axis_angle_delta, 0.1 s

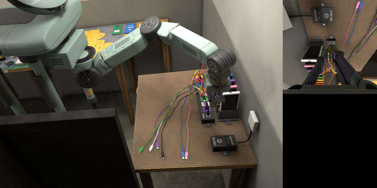R 792 -98 962, -3 26 -97, -99 -13 0, 12. Base. Camera 720 -829 1665, -22 72 -66, 97 17 -15

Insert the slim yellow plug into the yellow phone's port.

position: -0.1 4.3 3.4; rotation: 0.98 0.21 -0.03 1.5; gripper: 0.0
base: 0.0 0.0 0.0
